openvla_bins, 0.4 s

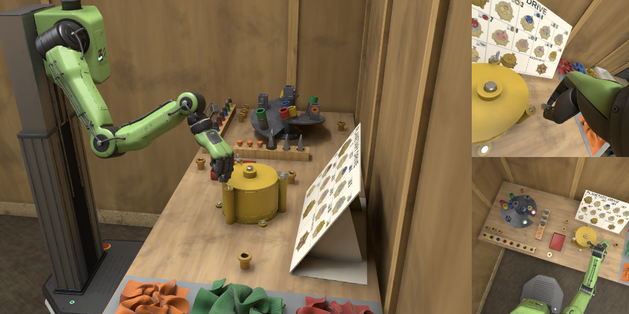R -39 55 1293, 2 90 44, 68 31 -67, 4, tips 15 34 124, 15 61 126, 7 44 63, -10 43 56. Base. Camera 782, -2 -90 -44

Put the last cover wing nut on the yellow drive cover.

139 131 144 128 113 120 0 128 128 128 128 128 128 128 128 128 128 128 128 128 128 128
